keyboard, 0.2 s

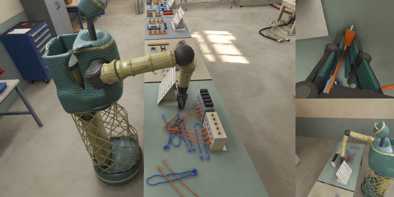R 243 1119 1193, 3 100 6, 86 0 -51, 15. Base. Camera 1141, -3 65 76, 100 5 0

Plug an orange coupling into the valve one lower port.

> d6 r22 e2 x14
